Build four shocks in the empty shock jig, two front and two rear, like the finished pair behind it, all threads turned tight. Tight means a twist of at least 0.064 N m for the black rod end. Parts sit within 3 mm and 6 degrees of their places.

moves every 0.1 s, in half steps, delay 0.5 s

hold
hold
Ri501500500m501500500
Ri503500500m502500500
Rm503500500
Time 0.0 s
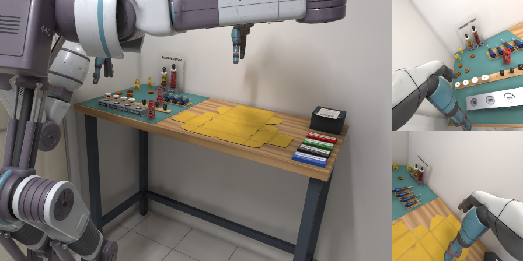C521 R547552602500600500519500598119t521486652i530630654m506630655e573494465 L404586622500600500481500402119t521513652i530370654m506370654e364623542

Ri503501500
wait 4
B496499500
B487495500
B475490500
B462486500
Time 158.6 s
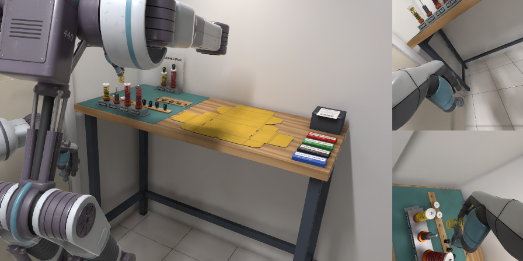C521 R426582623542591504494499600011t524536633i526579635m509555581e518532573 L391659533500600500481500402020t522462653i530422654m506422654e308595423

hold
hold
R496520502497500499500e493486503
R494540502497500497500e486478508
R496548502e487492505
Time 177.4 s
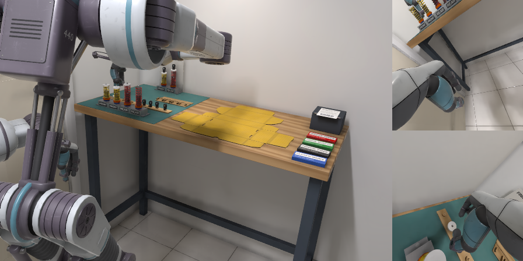C521 R415609647500600500491500600023t524528633i525589635m509554593e521542570 L391659533500600500481500402020t522462653i530422654m506422654e308595423

Rt500502500i500498500
Rt500505500i500495500
Ri500495500
Ri500495500
Rt500502500i501495500
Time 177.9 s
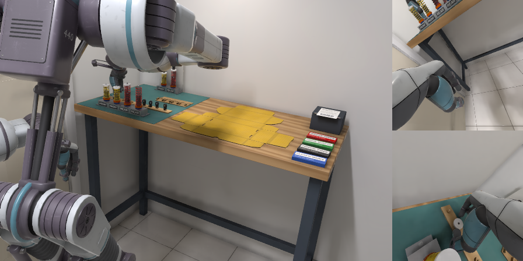C521 R414615647500600500490500600023t524528633i525589635m509554593e520545569 L391659533500600500481500402020t522462653i530422654m506422654e308595423

Rt500497500i501495500
Ri501495500
Ri500498500
Rt500503499i500499499m500500499
Rt500505499i500498499m500499496
Rt500505499
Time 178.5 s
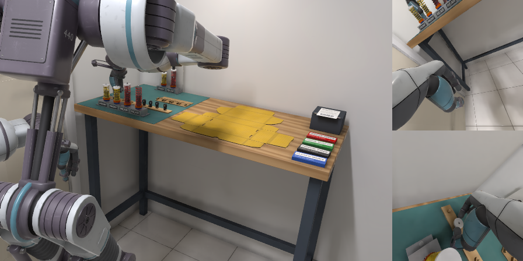C521 R414615646500600500490500600016t524532634i526582635m509554593e520545569 L391659533500600500481500402020t522462653i530422654m506422654e308595423

Ri500497499m500500496
Rt500503499i501496499m500500496
Rm500500496
Rm500500496
Rm500500496
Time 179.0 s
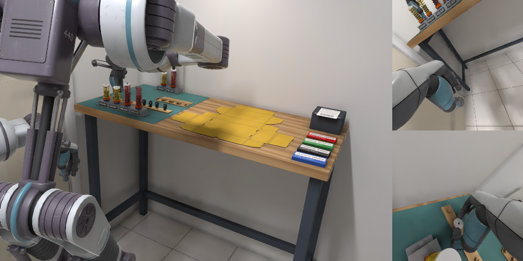C521 R414615647500600500490500600014t524532633i526579635m509554592e520545569 L391659533500600500481500402020t522462653i530422654m506422654e308595423

R500492500
R501482502m500501497
R501468502
R500454500500502500500e502472506
R500432500500504500500e502460510
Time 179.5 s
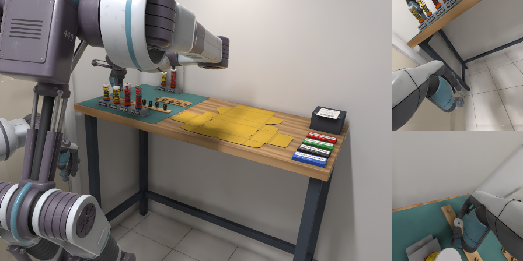C521 R414615646500600500490500600012t524534633i526579635m509554585e520545569 L391659533500600500481500402020t522462653i530422654m506422654e308595423

R501414497500508500500e504454509
R512412482499510498500e514456503
R525418466499512498500e528458495
R542444444498512501500e545472484
R555466428498512501500e558486474
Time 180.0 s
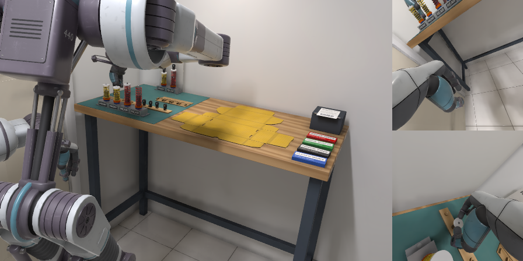C521 R414609647500600500491500600013t524534633i526579636m509555581e521542570 L391659533500600500481500402020t522462653i530422654m506422654e308595423

R560478421499510498500e564492467
R560482419499510498500e562492466
R559484417497510499500e560492462
R559486417497510499500e559492460
R559484417497510499500e557492459
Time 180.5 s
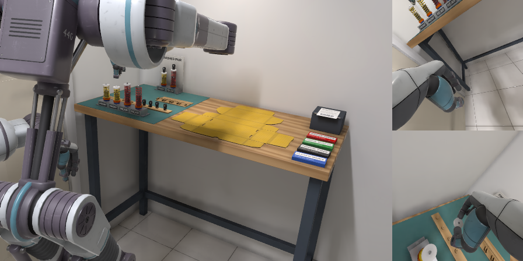C521 R419589640500600501500499600013t524534633i526579636m509555581e527531569 L391659533500600500481500402020t522462653i530422654m506422654e308594423

R560486419497510499500e554494458
R554488426497510499500e549494460
R547490435497510499500e540494466
R533494454e529494475
R521496472
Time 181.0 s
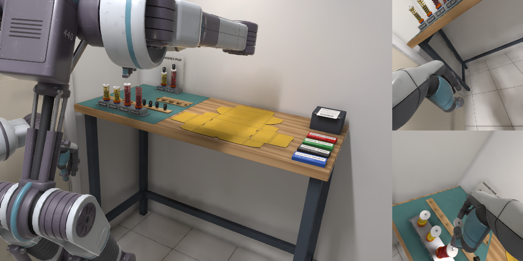C521 R434583618500600501509499600013t524534633i526579636m509555581e543529559 L391659533500600500481500402020t522462653i530422654m506422654e308594423

R508500488497502499500
hold
hold
hold
hold
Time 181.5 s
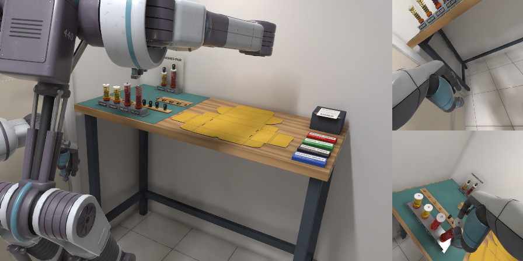C521 R447580601500600501517499599013t524534633i526579636m509555581e556528550 L391659533500600500481500402020t522462653i530422654m506422654e308594423

R500508500
R501516502497500499500
R501522502496500500500
R499520503
R500518500
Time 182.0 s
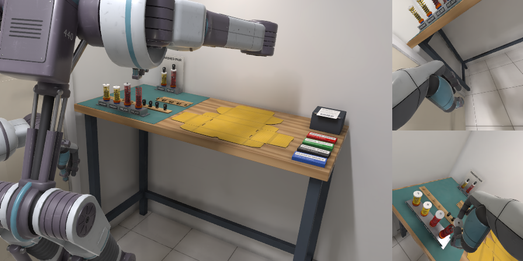C521 R448580599500600500518500598013t524534633i526579636m509555581e556528549 L391659533500600500481500402020t522462653i530422654m506422654e308594423

R500516500
R500514500
R500514500
R500512500
R500512500
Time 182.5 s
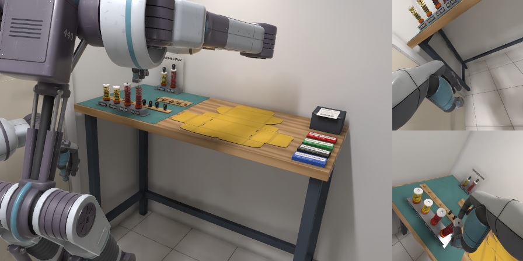C521 R448584599500600498518502598013t524534633i526579636m509555581e556530549 L391659533500600500481500402020t522462653i530422654m506422654e308594423

R500514500
R500516500t500501499i500497498e500502500
R500512500t500501500i500499500
Rt500499500i500501500
hold
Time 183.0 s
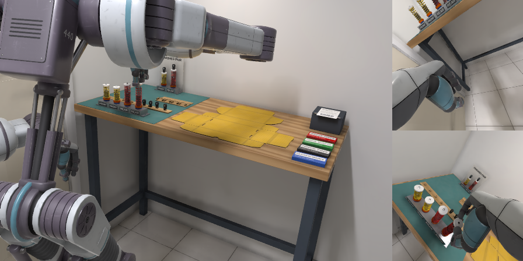C521 R448588599500600498518502598013t524534633i526579636m509555581e556532548 L391659533500600500481500402020t522462653i530422654m506422654e308594423

Rt500499500i500501500
Rt500499500
Rt500496500i500503500
Rt500496500i500503500
Rm500500501
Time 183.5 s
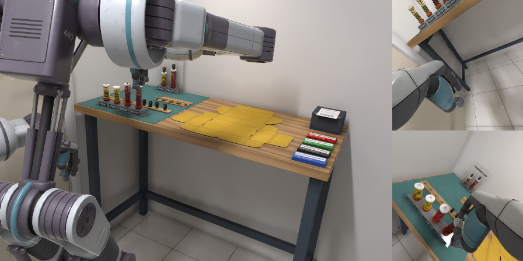C521 R448590599500600498518502598014t524533634i526581636m509555581e556533548 L391659533500600500481500402020t522462653i530422654m506422654e308594423

Rt500501500i499502500m500499506
Rm500500507
Ri499501499m500500508
Rt500501499m500500506
Rt500501500m500500505
hold
R500496500
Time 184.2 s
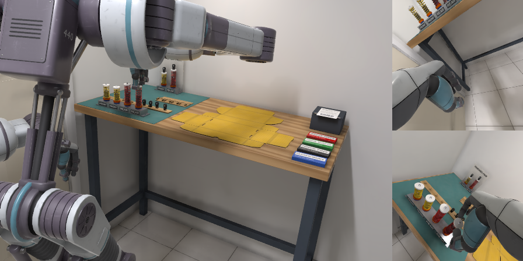C521 R448590599500600498518502598020t524529634i526584636m509555582e556533548 L391659533500600500481500402020t522462653i530422654m506422654e308594423

R500482500
R502464504
R509446518500496500500
R518440527500494500500e517460493
R515460522
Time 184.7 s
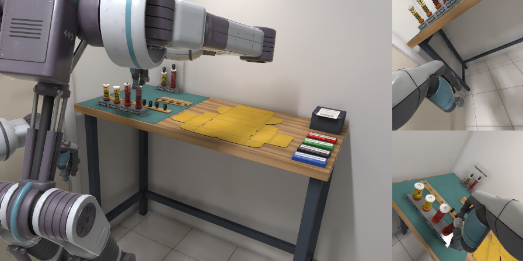C521 R448590599500600498518502598018t524531633i525585635m509554592e556533548 L391659533500600500481500402020t522462653i530422654m506422654e308594423

R506484508
hold
hold
Ri500500501
Rt500497505i499504507
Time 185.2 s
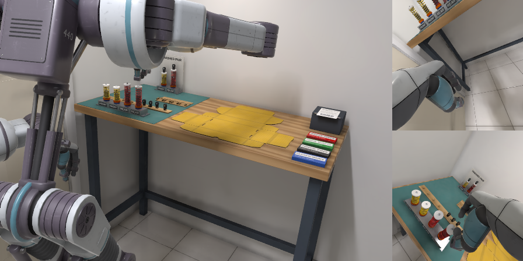C521 R450580602500600498516502599018t524531634i525585635m509554593e558528548 L391659533500600500481500402020t522462653i530422654m506422654e308595423

Rt500486515i497518517
Rt500473520i496534518
Rt500465514i498534510
Rt498468504i500525501
Rt497481498
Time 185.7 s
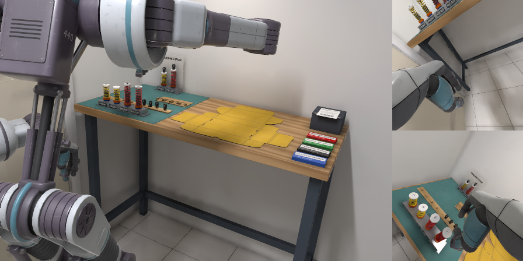C521 R451578603500600498515502599018t524531634i525585636m509554593e558526548 L391659533500600500481500402020t522462653i530422654m506422654e308595423

Rt498491498i500505499
Rt499497499
R502502506t500506501i500499500
R515516526t500510501i500495501
R531530550502502499500t500513501i500492502
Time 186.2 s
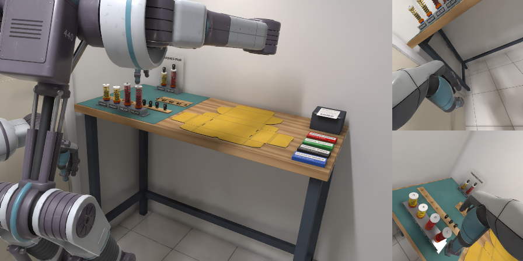C521 R451578603500600498515502599079t523492653i522627653m509554593e558526548 L391659533500600500481500402020t522462653i530422654m506422654e308595423

R540538561t499511500i499491501e513512484
R539540562503502501500t499511500i499490501e511512485
R530544546503502501500t500511500i500489500e508516488
R519546529503502501500t500511500i500489500
R509534518503502501500t500512500i500489500
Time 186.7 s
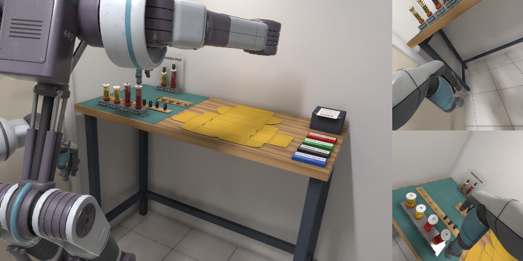C521 R453580607501600498515502599075t522494653i522626654m509554593e558527547 L391659533500600500481500402020t522462653i530422654m506422654e308595423

R506522510t500512500i500490500
Rt500510500i500490500
Rt500509500i500489500
R500500500t500508500i501489500
Rt500508500i501489500
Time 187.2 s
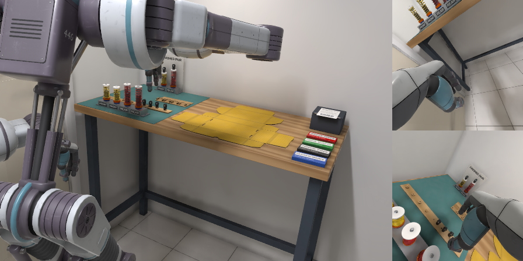C521 R460591619500600500517500598050t521511653i521609655m509554593e560531544 L391659533500600500481500402020t522462653i530422654m506422654e308595423

Rt500509500i501489500
Rt500509500i501488500
Rt500499500i500498500
Rt501504499i501494499m500500498
Rt500501500i500498500m499500500
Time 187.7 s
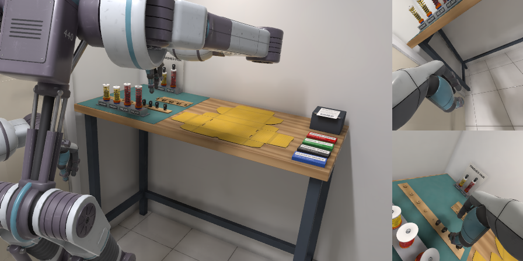C521 R461593620500600500518500598028t521526653i522593655m509554593e561533544 L391659533500600500481500402020t522462653i530422654m506422654e308595423

Rt500504500i500496500
Rt500503500m500500501
R500498500i500497500
Rt500505499i501494499m500500497
Rt500499500i500499500m500500501
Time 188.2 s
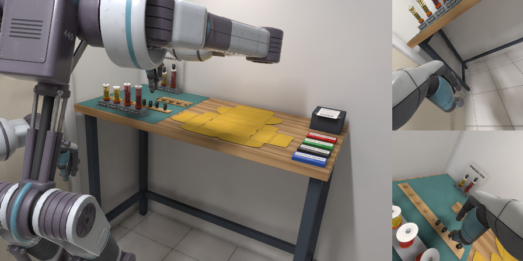C521 R461593620500600500518500598015t521533653i523582655m509555592e561533544 L391659533500600500481500402020t522462653i530422654m506422654e308595423

Rt500500501i500502500m500500501
Rt500499501
hold
R496514502
R490534502500502500500
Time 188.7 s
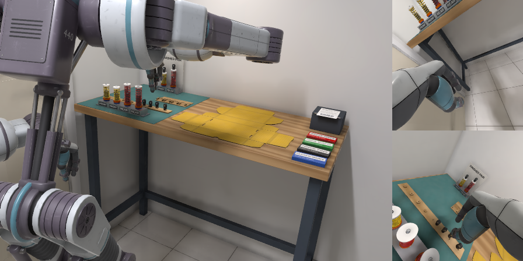C521 R461593620500600500518500598007t522538653i524576654m508554591e561533544 L391659533500600500481500402020t522462653i530422654m506422654e308595423

R486550502e484524509
R486552502e486522508
R492546501
R496542500
R498532501
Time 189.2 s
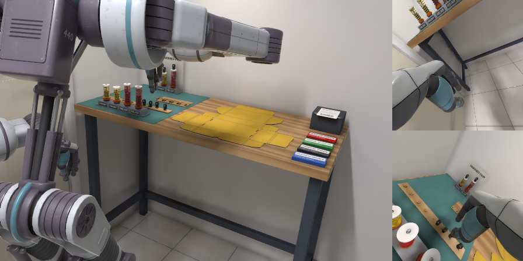C521 R460595620500600500518500598009t521537654i523579655m509554593e560533544 L391659533500600500481500402020t522462653i530422654m506422654e308595423

R500522500
R500514500
hold
hold
Rt500504500i500499500
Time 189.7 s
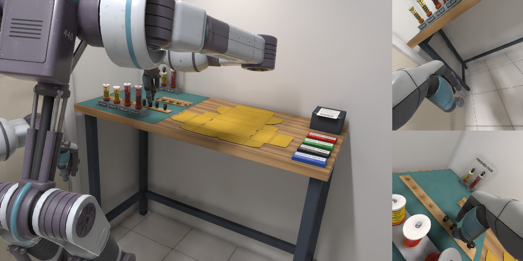C521 R458607621500600500519500598009t522537654i523579655m509554593e557540545 L391659533500600500481500402020t522462653i530422654m506422654e308595423

Rt500506500i500496500
Rt500506500
Rt500506499i501495500
Rt500505499i501495500
Rt500505500
Ri500496500
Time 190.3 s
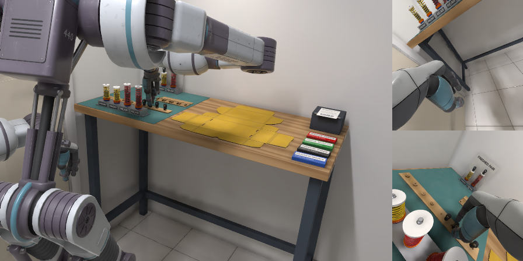C521 R458609621500600500519500598009t522538654i523579655m509554593e557542545 L391659533500600500481500402020t522462653i530422654m506422654e308595423

Rt500499500i500499500
Rt500506497i501492497m500500498
Rt501513495i502486495m500499496
Rt502518493i503483493
Ri503484494m500500496
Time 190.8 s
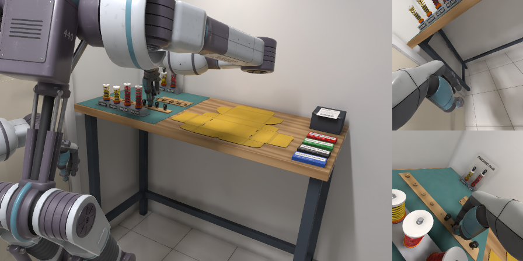C521 R458609621500600500519500598000t522546653i524573655m509554593e557542545 L391659533500600500481500402020t522462653i530422654m506422654e308595423

Rm500500496
Rm500500496
Rm500500496
R500498500m500500496
R500490500
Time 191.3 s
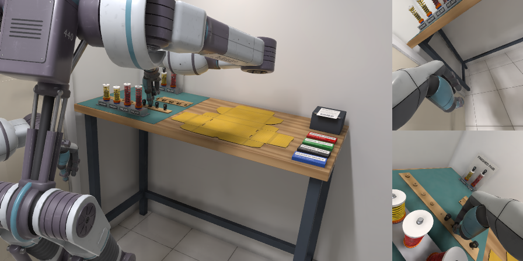C521 R458609621500600500519500598000t521547652i524570654m509554590e557542545 L391659533500600500481500402020t522462653i530422654m506422654e308595423

R500476500m500500496
R500460500e502474506
R497442499500504500500e500466511
R487420501502514499500m500501498e486464523
R470412500502522499500e467470540
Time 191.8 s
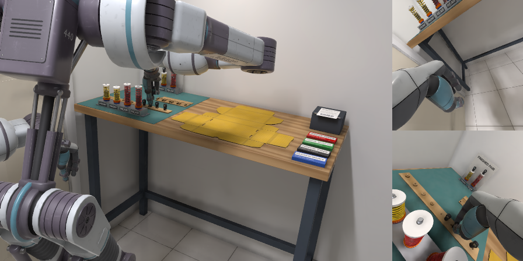C521 R458609621500600500519500598000t521548652i525570654m509554584e557542545 L391659533500600500481500402020t522462653i530422654m506422654e308595423

R436428503503524497500e434476566
R406456502503524497500e404496581
R387470503503524497500e384504585
R384476502503524497500e375502580
R386480502503524497500e372476577
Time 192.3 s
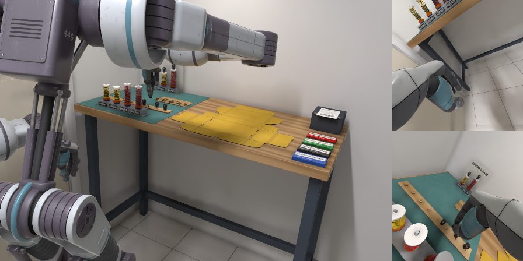C521 R457597621500600501523499597000t521548652i525570654m509554580e557536547 L391659533500600500481500402020t522462653i530422654m506422654e308594423

R390478500504524498500e374438572
R401478502504522498500e382418560
R416482502503518497500e396422543
R442488500501512497500e426444526
R466492501e456464514
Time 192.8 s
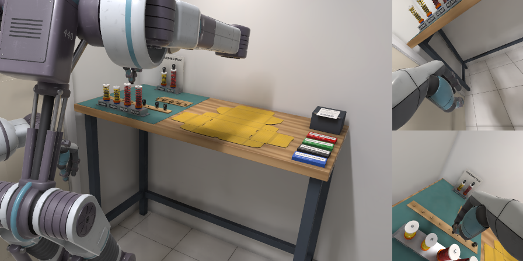C521 R434584621502600504543496590000t521548652i525570654m509555579e533533566 L391659533500600500481500402020t522462653i530422654m506422654e308594423

R487498501500502500500e483486505
Re496494502
hold
hold
hold
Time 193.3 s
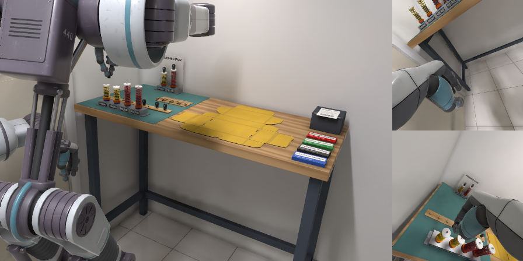C521 R410579622505600506559493581000t521548652i525570654m509555579e504517579 L391659533500600500481500402020t522462653i530422654m506422654e308594423

hold
R500502500t503516494m500501500
R499512498499502503500e500498500
R498522496499504503500e498494501
R500524496499504503500e492492501
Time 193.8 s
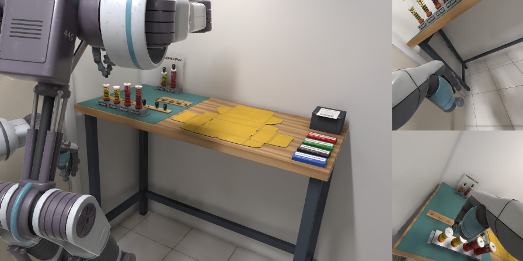C521 R409579622505600506559493580000t521548652i525570654m509555579e502515580 L391659533500600500481500402020t522462653i530422654m506422654e308595423

R500524496499504503500e494492500
R499518498e498498501
R500514500e496504502
R500512500
R500508500500502500500
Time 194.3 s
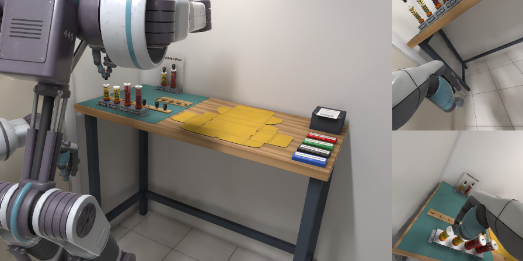C521 R408582621503600505561494579000t522548652i525570654m509556579e502514580 L391659533500600500481500402020t522462653i530422654m506422654e308595423

R499506498500516500500e480488504
R500506500500530500500e462474507
R498506501499536498500e454468508
R498506501497536499500e456472508
R498506501498524501500
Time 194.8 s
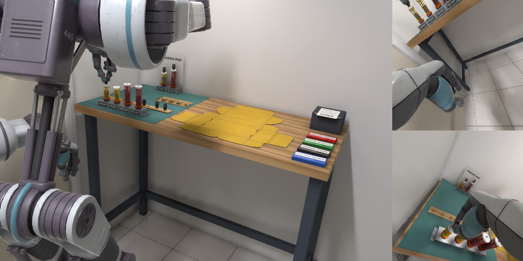C521 R408586621503600505562495578000t522548652i525570654m509556579e501514580 L391659533500600500481500402020t522462653i530422654m506422654e308595423

hold
R502506499
R500506500499500498500
hold
Rt503512496i501488496
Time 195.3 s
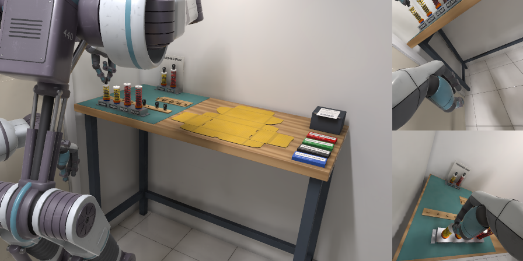C521 R408586621504600504580495559000t522548652i525570654m509556579e493508582 L391659533500600500481500402020t522462653i530422654m506422654e308594423

Rt501504499i500496499
Rt500499500i500501500
hold
Rt500499500
Ri500501500
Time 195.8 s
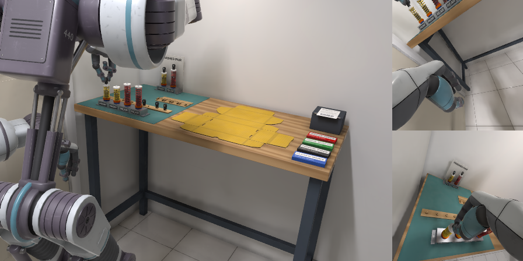C521 R408586621504600504581494558000t521548652i525570654m509556579e491508582 L391659533500600500481500402020t522462653i530422654m506422654e308595423

Rt501497500i500503500
Rt500492500i499507500m500498503
Rt501491500i499508500m500499504
Rt500493500i499505500m500499510
Rt500497501m500501506
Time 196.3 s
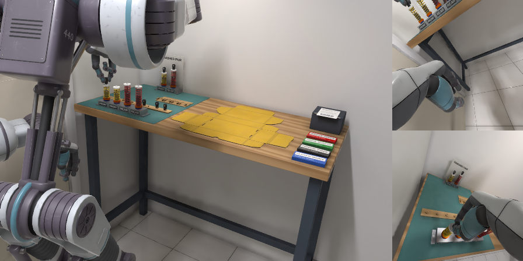C521 R408587621504600503581495558000t521546652i525572654m509556579e491508582 L391659533500600500481500402020t522462653i530422654m506422654e308595423

Rm500500504
Rm500500503
R503496503496500506500m500500503e510486498
R505492507493492509500e522474495
R505492507494456507500m500500503e547464489
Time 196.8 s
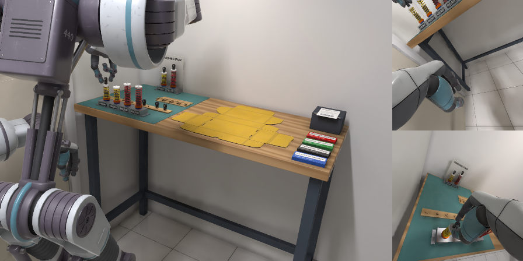C521 R408587621504600503581495558010t522537652i524580655m509554585e491508582 L391659533500600500481500402020t522462653i530422654m506422654e308595423

R501498502496414502500e577466481
R500500500498392501500e595466474
R502498499501388502500m500500501
R502498499501386502500e611484461
R500500500499388503500e598486460
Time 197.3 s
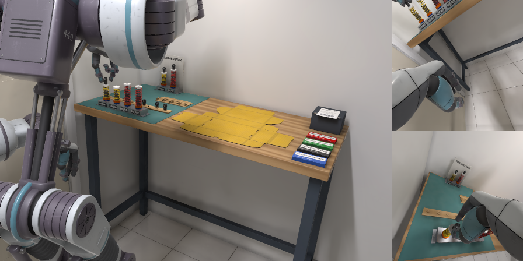C521 R408586622500600500578500563011t521536653i524580654m509555590e493505582 L391659533500600500481500402020t522462653i530422654m506422654e308595423

R500500500499398503500
R500502500500410504500e565494469
R500502500500420504500
R500498500499432503500
R500498500499444503500
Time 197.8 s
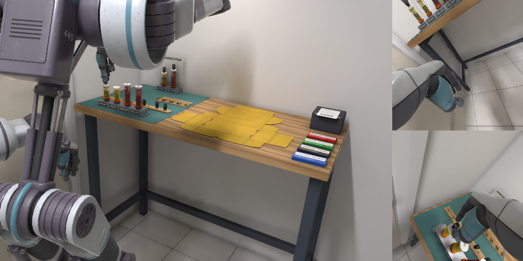C521 R408586622501600500492500600010t521537653i524580654m509554592e516498575 L391659533500600500481500402020t522462653i530422654m506422654e308595423

R498500501497448503500
R501502502498448501500
R501500502498448501500
R498500501498448501500e514578503
R498500501499448503500e514612503
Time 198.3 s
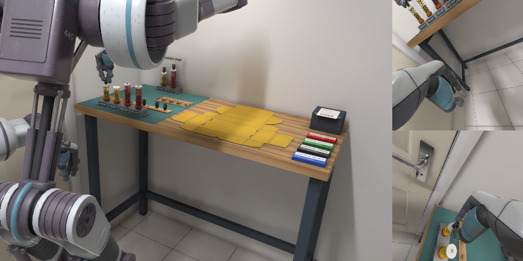C521 R408586622501600500427500569010t521537653i524580654m509554592e529494568 L391659533500600500481500402020t522462653i530422654m506422654e308595423

R500502500499448503500e503622503
R498500501498438501500e481628506
R497500499499422498500e451638512
R497502499499424498500e437620515
R498504501497454499500
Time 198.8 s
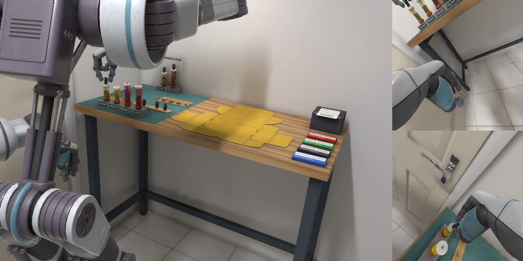C521 R407585622500600500404500528010t521537653i524580654m509554592e531500568 L391659533500600500481500402020t522462653i530422654m506422654e308595423

R500502500499484498500
hold
hold
hold
hold
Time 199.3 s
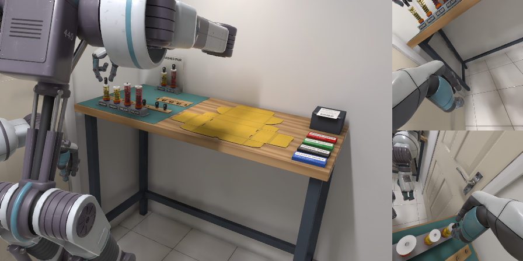C521 R407586622499600500405499469010t521537653i524580654m509554592e524533570 L391659533500600500481500402020t522462653i530422654m506422654e308595423

hold
R498500501500464500500t500501500i499501500
R497498499500434500500t500505500i500497500
R493498499498448501500
R494498500499478498500t500505500
